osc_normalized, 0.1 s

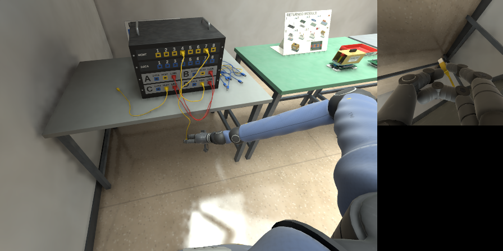R 793 -186 573, 60 54 -59, -28 84 47, 0, tips 0 -3 170, 15 23 176, -15 -24 119. Base. Head -14 46. Camera 134 -26 1415, 67 -16 -73, -24 -97 0

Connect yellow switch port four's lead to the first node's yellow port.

[-0.089, 0.001, 0.049, 0.000, 0.000, 0.000, 1.00, 0.000, 0.000, 0.000, 0.000, 0.000, 0.000, 0.000, 0.000, 0.000, 0.000, 0.000, 0.000, 0.000, 0.000]
